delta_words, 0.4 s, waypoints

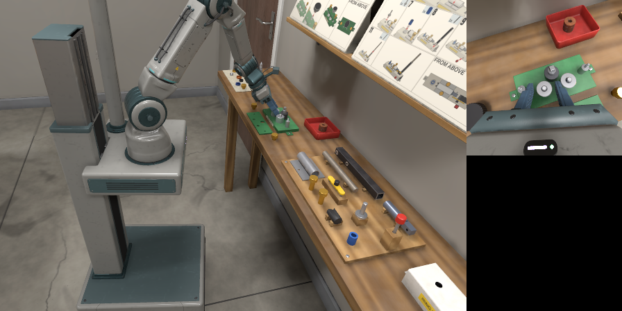R 208 635 1225, 61 79 0, 1 -1 -100, 44. Base. Camera 679, 3 58 81, 100 -6 0

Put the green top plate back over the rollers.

R left 17 up 22 near 13 tipaway 10 cw 17 tipleft 10 open 16
